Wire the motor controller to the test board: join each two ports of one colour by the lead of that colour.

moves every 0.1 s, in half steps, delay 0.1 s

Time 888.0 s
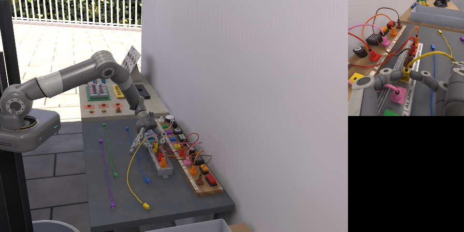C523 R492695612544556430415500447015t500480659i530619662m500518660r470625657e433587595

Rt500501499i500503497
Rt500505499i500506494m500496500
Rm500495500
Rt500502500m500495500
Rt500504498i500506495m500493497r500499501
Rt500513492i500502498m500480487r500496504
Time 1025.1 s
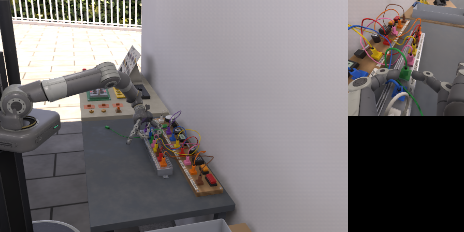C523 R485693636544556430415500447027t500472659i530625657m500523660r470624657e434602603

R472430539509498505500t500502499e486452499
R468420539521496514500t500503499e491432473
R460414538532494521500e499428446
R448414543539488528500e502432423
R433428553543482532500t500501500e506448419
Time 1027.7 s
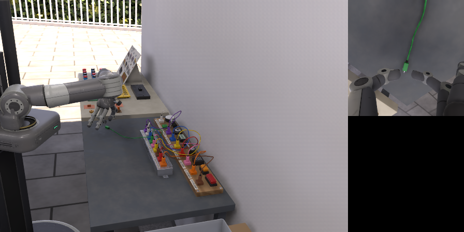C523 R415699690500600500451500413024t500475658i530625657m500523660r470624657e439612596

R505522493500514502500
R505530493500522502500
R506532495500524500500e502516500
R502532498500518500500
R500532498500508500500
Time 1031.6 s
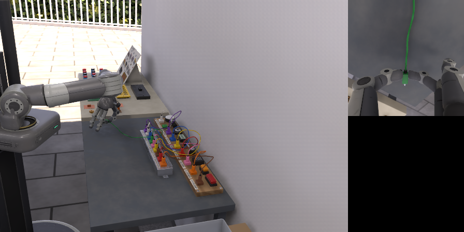C523 R416700689500600500436500423009t500481657i530602674m500514660r470602673e439610595

R511434491e499462486
R519416484e498452478
R528400477496500496500e493436475
R535390470493500493500e486424477
R541388468489500489500e476414482
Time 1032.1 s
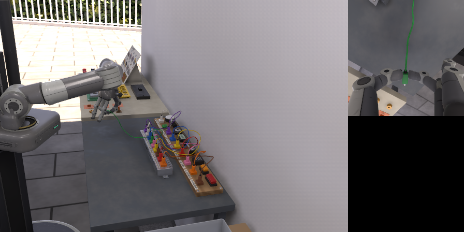C523 R421681686501600499436500423009t500481657i530602674m500514660r470596676e438598590

R545390465486500485500e469416493
R549392465484500481500e464418498
R555394462482498480500e458420500
R559396462482498478500e458426502
R562400462482500478500e458436502
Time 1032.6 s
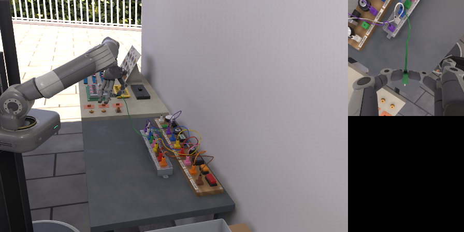C523 R434650676516598488437500422009t500481657i530602674m500514660r470596676e430575586

R566404461482500480500e460444502
R572406461482500480500e462452502
R580410460482500478500e470464505
R587418461482500478500e477474506
R593428463482500478500e485486510
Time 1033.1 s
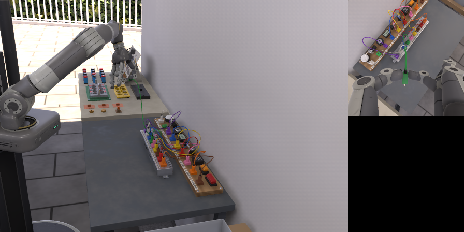C523 R453623664534590473437500422009t500481657i530602674m500514660r470596676e420561585

R601438464482500478500e495500511
R609452469482500478500e507514513
R616468472484498478500e520530518
R619496484483498476500e531550525
R616524498483498476500e536568539
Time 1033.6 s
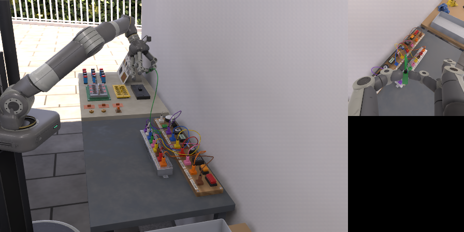C523 R482608655550576460438499422009t500481657i530602674m500514660r470596676e421563588

R599558520484500478500e535582551
R574588539484498478500e528590561
R547606552486498481500e516592563
R526614556492496485500e510586561
R512616559497492490500e505578548
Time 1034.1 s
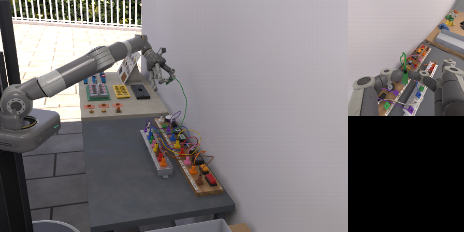C523 R506624661562560449438499422009t500481657i530602674m500514660r470596676e428585604

R504616560500488496500e502572540
R500614558500484498500e501566530
R496616561500480498500e500566522
R494616561502478500500
R494616557502478500500
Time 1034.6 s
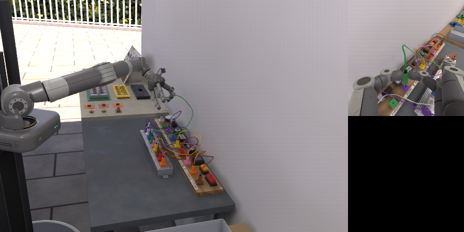C523 R508655677570556455446499416009t500481657i530602674m500514660r470596676e428605615

R495610549502480498500
R496602541502482500500
R497588528
R498570516500494500500
R501552508
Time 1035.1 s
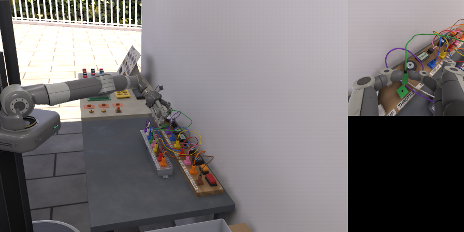C523 R508683689576556466459500409009t500481657i530602674m500514660r470596676e425620622

R500534504
R500518500
hold
hold
hold
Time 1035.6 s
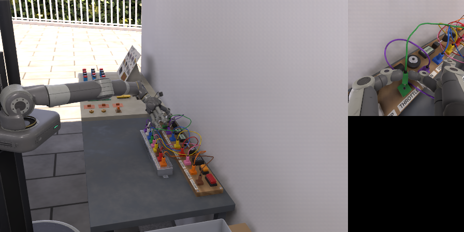C523 R508692690576556467460500408009t500481657i530602674m500514660r470596676e423625624

R496508502502498500500
R494518505m500494497r500499500
R496520502t500503499m500494498
R496518502i500507496m500495498r500500499e498518498
R496512500i500508495r500503499e500512498
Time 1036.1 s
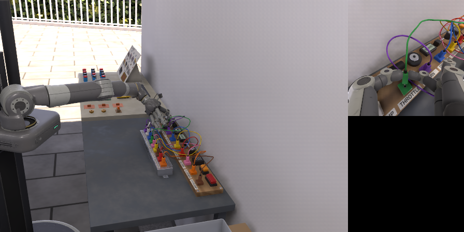C523 R507695691576556468461501408009t500481657i530602674m500514660r470595676e423626624

R496508500i500508495r500504498
R494506503500496504500i500506496r500505498
R492504505503492508500i500505497m500495498r500504498
R488502505503488512500t500502499r500504498
R486502505504484516500i500503498r500504498
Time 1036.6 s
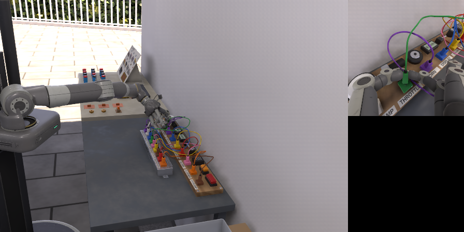C523 R506696691576559471463501407009t500481658i530610669m500514660r470599674e425626622

R486502505504484518500
R486502503506484518500r500503498
R484502504506482518500i500501499
R486502501504484518500
R490502501501488514500
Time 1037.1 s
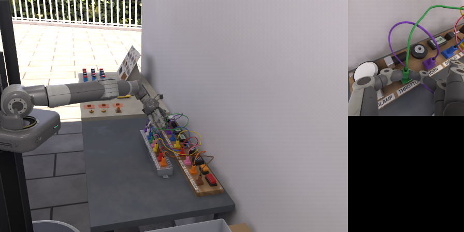C523 R503697693569571485478501402010t500481658i530613667m500514660r470601673e432621611

R494502501501492510500
R498502500501496506500
R502502498
Rr500504498
R502500498
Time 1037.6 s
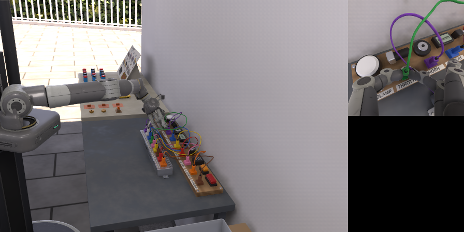C523 R502698693563577491485500401010t500481657i530610669m500514660r470601673e435620607

hold
hold
hold
hold
hold
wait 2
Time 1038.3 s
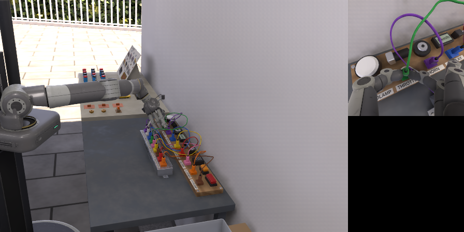C523 R502698693563577490485500401010t500481657i530610669m500514660r470603672e435620607

Rt500504498i500505496m500492496r500504498
R500502500t500511494m500482489r500505497
R500504500t500518489i500504497m500471480r500502499
R500504498t500522486i500502499m500467475r500497502
R498508498i500501500r500494503
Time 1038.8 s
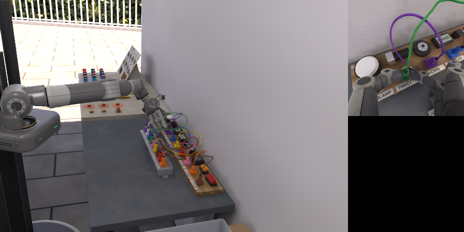C523 R502698693563577490485500401007t500482657i530610669m500513659r470605671e434620607

R498512500i500499500r500493504
R498518502i500498501r500494503
R498524502r500495502
R500528502
R500528502
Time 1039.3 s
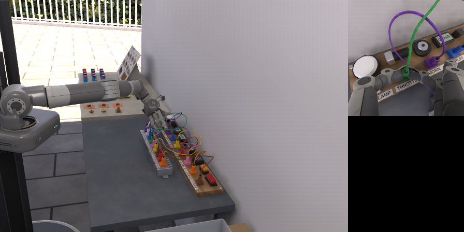C523 R502699693564576490484500401007t500483656i530604673m500514659r470597675e434621607

R500530502
Re502516498
hold
hold
R500514502
R498506502
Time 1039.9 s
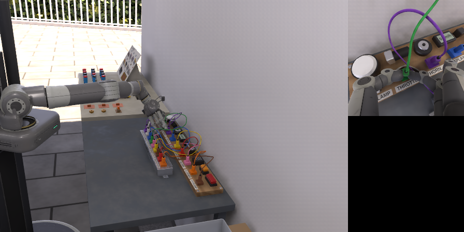C523 R502700693564576490485500401007t500483656i530604673m500514659r470596675e434622608

R498500502
R498496502
hold
hold
Rt500518489i500504498m500470479r500502499
Rt500504496i500514490m500488491r500512494
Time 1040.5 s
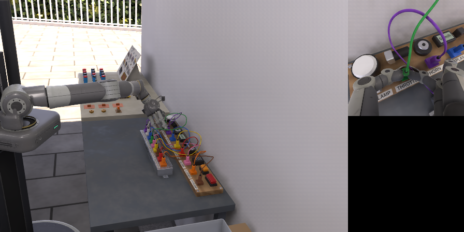C523 R502700693563577490485500401007t500483657i530604673m500514660r470595676e434621607

Rt500488501i500519486m500512499r500522487
Rt500480503i500515488m500521501r500522487
Rt500478503m500524501r500519487
Rt500479502i500505495m500515501r500521483
Rt500483501m500505500r500520482
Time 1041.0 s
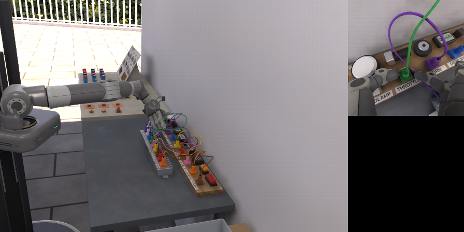C523 R503700693564577490485500401042t500468659i530622659m500533660r470613666e434621607

Rt500487500r500520481
Rt500492499r500519481
Rm500499500r500519481
R486488501t500498499r500517482
R482476504t500501500r500513485
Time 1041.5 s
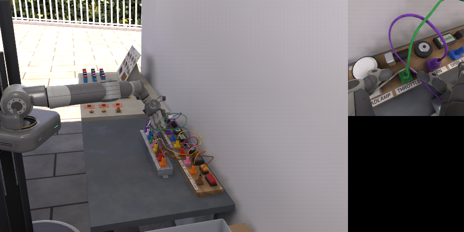C523 R503699693564577491486501401056t500455658i530625657m500535660r470625656e435621607

R480460518e491490513
R480448540500504500500t500504501
R477434549t500505501r500501499
R464420542t500506500r500494506
R441414518499502492500t500505499r500492508
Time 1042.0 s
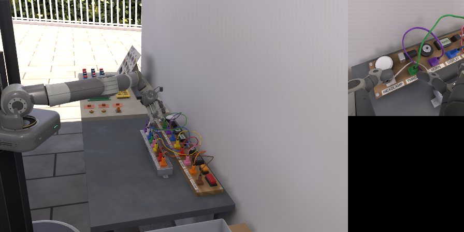C523 R497686702564577491486500401053t500459659i530625657m500535660r470632649e431617612

R421418492498502484500r500495505
R405434471496504478500r500501499e498434480
R394454460493504475500r500503497e491436487
R385476459493504475500e479438506
R383492457493504475500r500502498e464438524
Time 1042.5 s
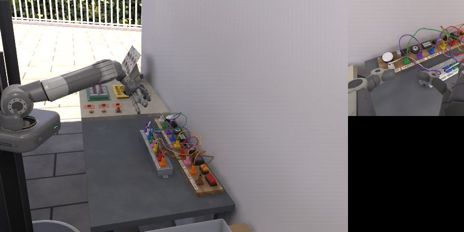C523 R473667697577563489484501401049t500463658i530625656m500535660r470623658e430599610

R383504455493504475500r500503497e452444539
R387510457493506475500e443456552
R400512462494506479500r500503497e439464556
R416514468494504484500e443472550
R437512474495504490500e453480537
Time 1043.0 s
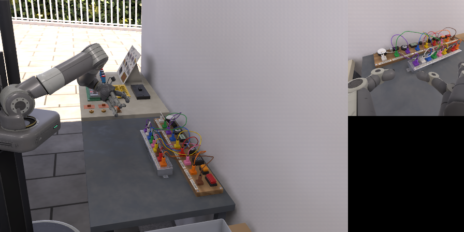C523 R443668686589544485483501402048t500463658i530625656m500535660r470623659e417585620

R454512481
R471510489498502500500
R487504495
hold
R500500498500500500500
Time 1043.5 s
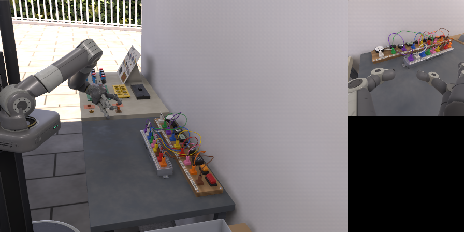C523 R434670683590541483481500402048t500463658i530625656m500535660r470622659e409581626

hold
R500500500
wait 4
R502500498
hold
hold
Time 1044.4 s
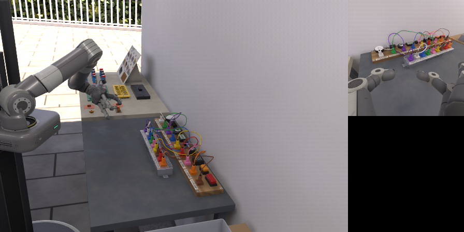C523 R434670682590541483482500402048t500463658i530625656m500535660r470622659e409581626

hold
hold
hold
hold
hold
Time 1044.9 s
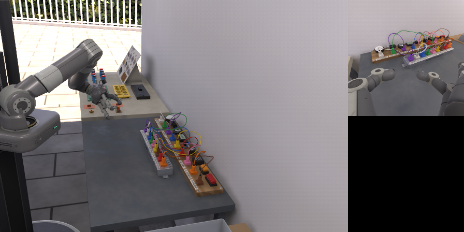C523 R434670682590541483482500402048t500463658i530625656m500535660r470622659e409581626

hold
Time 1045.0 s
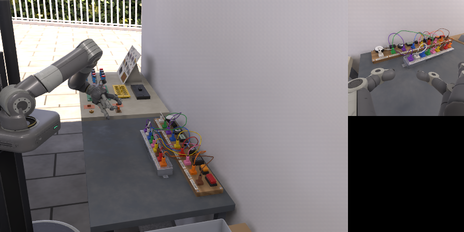C523 R434670682590541483482500402048t500463658i530625656m500535660r470622659e409581626

hold
hold
R498500500
hold
hold
hold
R500498500
done
